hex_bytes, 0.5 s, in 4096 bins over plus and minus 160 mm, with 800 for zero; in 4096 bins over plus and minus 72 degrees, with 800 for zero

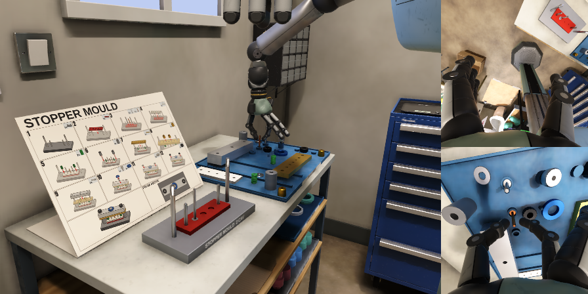R 153 357 1235, 7 100 -5, 81 -8 -58, 16, tips 0 -18 145, 23 103 129, 0 16 147, -23 102 129. L 44 -28 399, 0 100 0, 15 0 99, 126, tips 0 76 145, 23 -74 147, 0 -74 147, -23 -74 147. Base. Camera 418, 0 31 95, 100 -1 0

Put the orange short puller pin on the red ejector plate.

7FE80081B800800800EAB80082B8018008008008007D38018008008007FC7FF7FF800800800000800800800800800800800800800800800800800800800
